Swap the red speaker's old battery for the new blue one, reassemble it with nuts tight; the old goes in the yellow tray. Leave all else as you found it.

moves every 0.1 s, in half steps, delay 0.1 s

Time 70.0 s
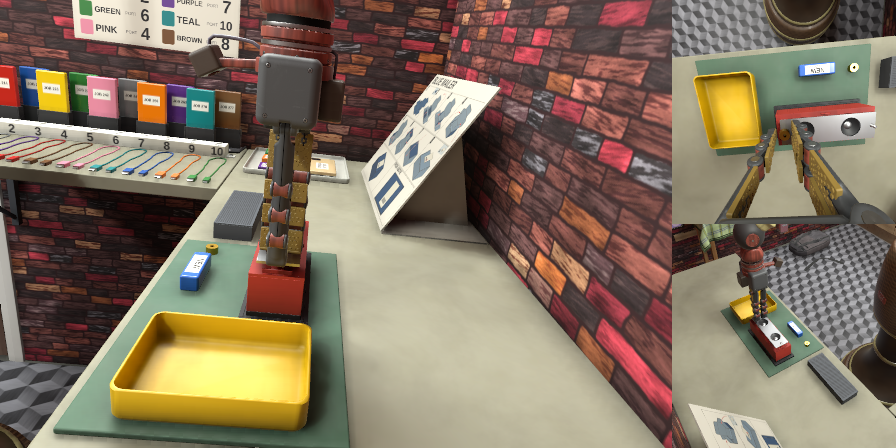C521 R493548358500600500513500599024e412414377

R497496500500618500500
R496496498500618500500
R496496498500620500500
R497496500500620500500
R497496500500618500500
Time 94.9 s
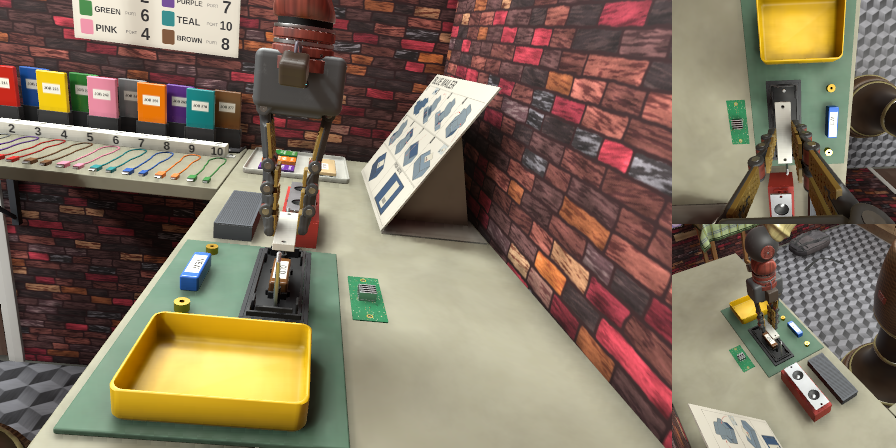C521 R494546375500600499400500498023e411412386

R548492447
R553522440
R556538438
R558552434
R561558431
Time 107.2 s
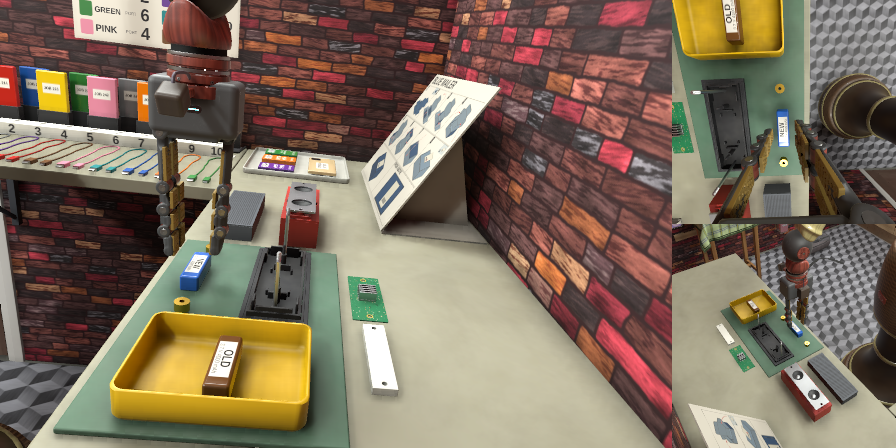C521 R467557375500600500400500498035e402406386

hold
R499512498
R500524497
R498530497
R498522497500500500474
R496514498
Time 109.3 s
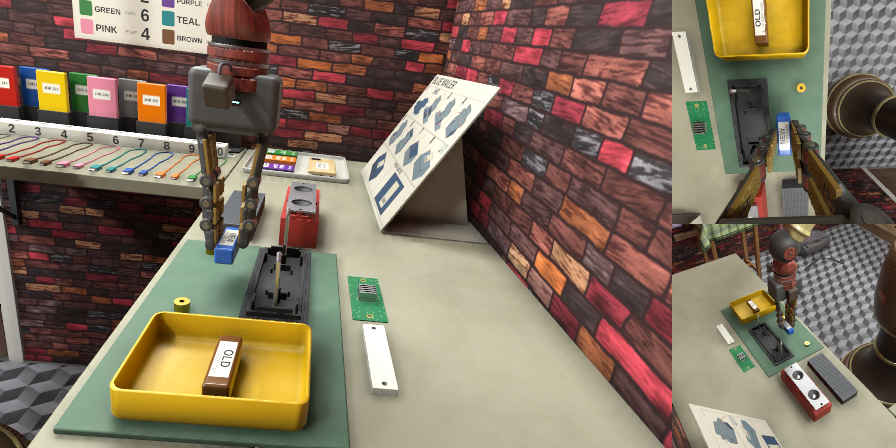C521 R479553375499600500400499498021e406408386

R568492501500500497500
R543514500
R517526500
R503526500
R497520500
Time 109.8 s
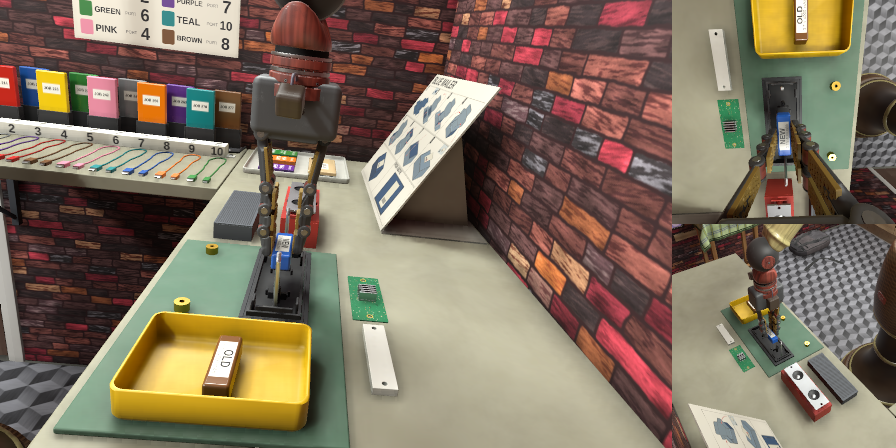C521 R493555376500600500400500498021e414416386

R497512500
R499506498
R497502500
hold
hold
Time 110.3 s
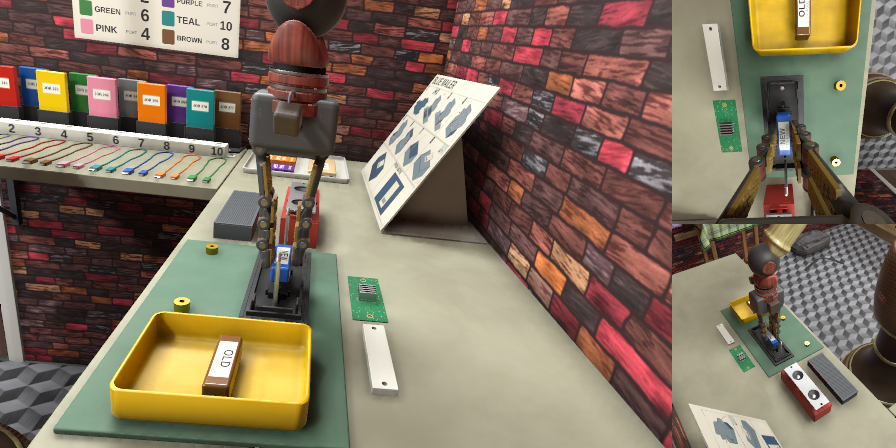C521 R493558376500600500400500498021e415418386

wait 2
R496500495
R497504492
R498510494
R498514497
R497514500
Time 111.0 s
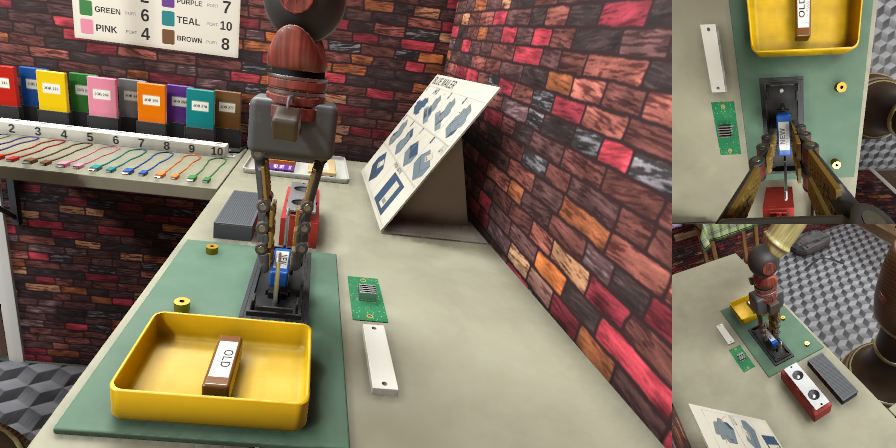C521 R493560375500600500400500498021e416419386

R497512500
R497508500
R496504498
hold
hold
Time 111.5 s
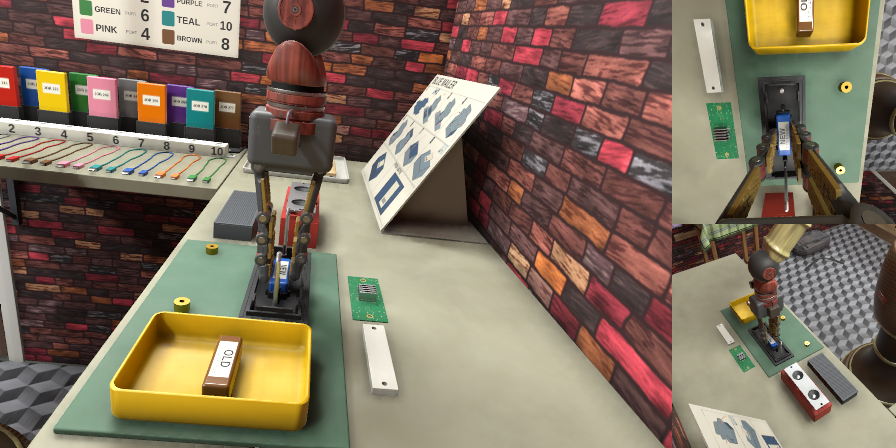C521 R493563375500600500400500498021e417421385

R497502500500500500514
hold
hold
hold
hold
hold
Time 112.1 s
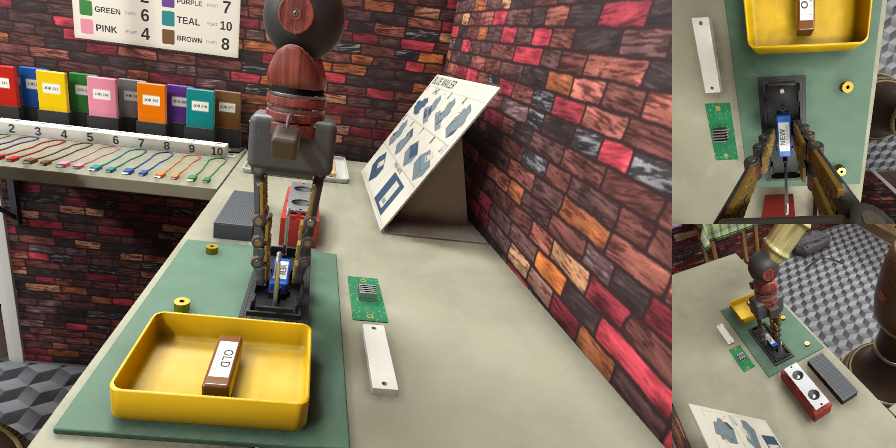C521 R493563375500600500400500498033e417422385

R496494498
R496488498
R497474500
R497458500
R506438491
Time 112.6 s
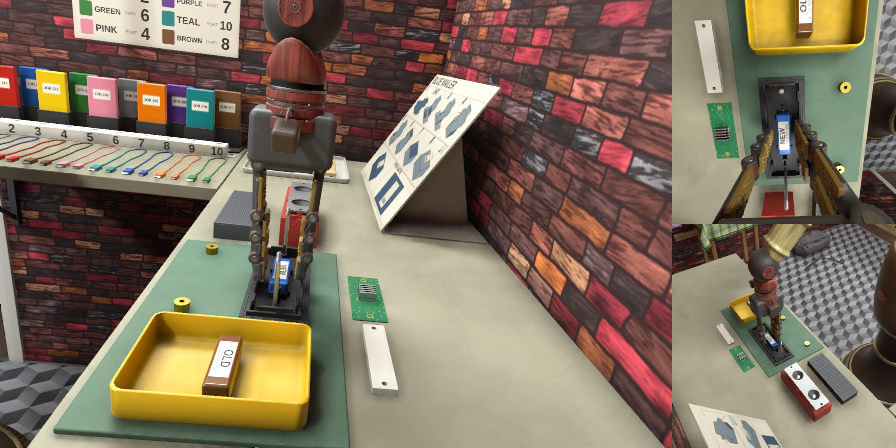C521 R493561375500600500400500498035e416420386

R519424476
R536422461
R546438448
R552464443
R551494442
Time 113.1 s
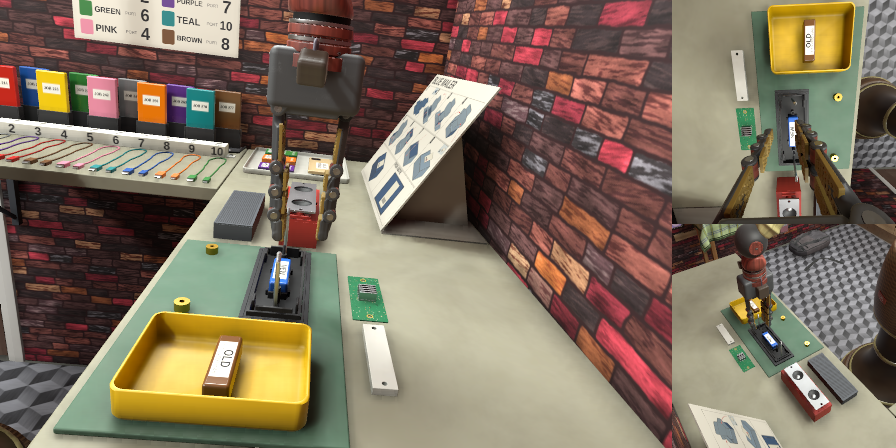C521 R499545369500600500400500498035e414415383

R553518440
R556536435
R559546433
R556550438
R544548449
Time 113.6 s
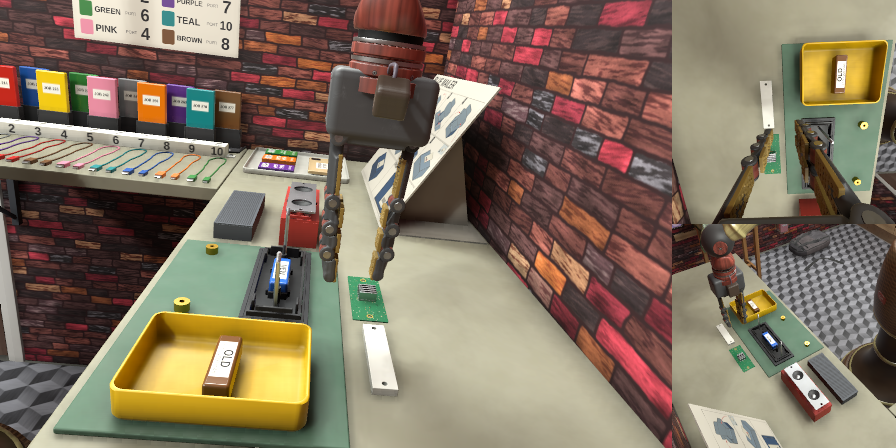C521 R514550353499600501400499498035e424432374

R526542468
R511532484
R502518496
R497510500
R497506500
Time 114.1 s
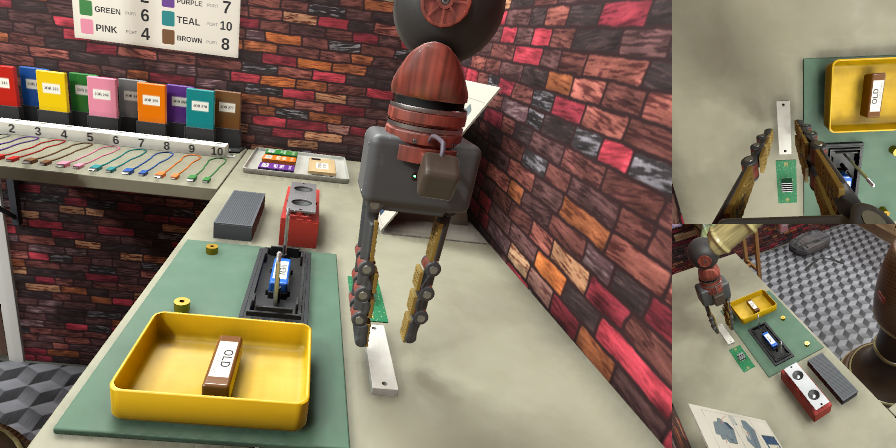C521 R522560345500600500400500498035e429446370

hold
hold
hold
hold
hold
hold
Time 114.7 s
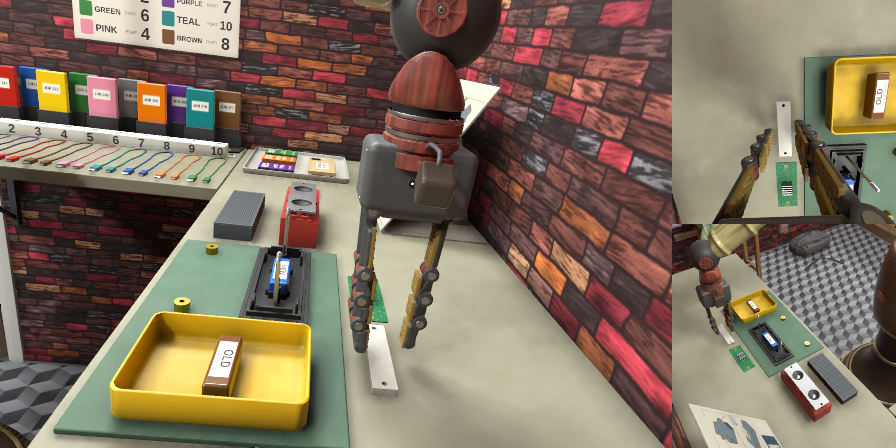C521 R522562345500600500400500498035e429446370

R496510501
R494522502
R494526502
R497516500500498500476
R497508500
R496502501
